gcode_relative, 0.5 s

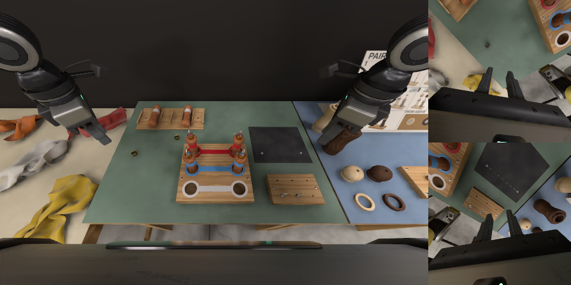R 343 -290 195, -1 0 -100, 77 -64 -1, 30. L 342 289 196, 0 1 -100, -76 -65 0, 30. Base. Head 0 55. Camera 115 0 488, 57 0 -82, 0 -100 0

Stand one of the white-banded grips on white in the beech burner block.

M100 (base) 12.5 0.0 0.1
